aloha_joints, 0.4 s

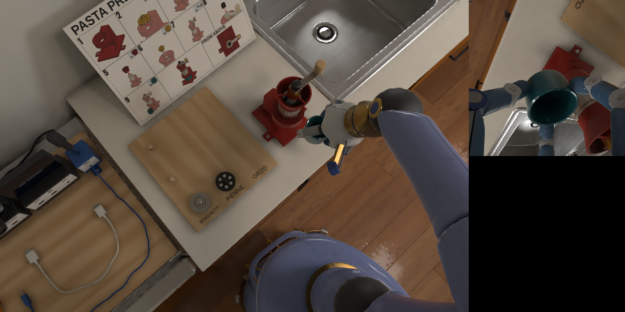R joints -1 -7 -36 127 13 44 -50, 381 -175 1048, 34 4 -94, 94 9 34, 52, tips 0 -29 146, 32 18 146, -31 18 146. Torso joints 523. Base. Camera 258 127 1759, 26 -15 -96, -59 -81 -3
[-0.011, -0.118, -0.632, 2.216, 0.234, 0.773, -0.869, 0.37, 0.000, -0.029, 0.146, 0.032, 0.018, 0.146, -0.031, 0.018, 0.146, 0.523, 0.000, 0.000, 0.000]

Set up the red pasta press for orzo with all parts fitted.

[0.013, 0.077, -0.681, 2.343, 0.571, 0.553, -1.237, 0.26, 0.000, -0.015, 0.141, 0.011, 0.007, 0.139, -0.011, 0.008, 0.139, 0.523, 0.000, 0.000, 0.000]
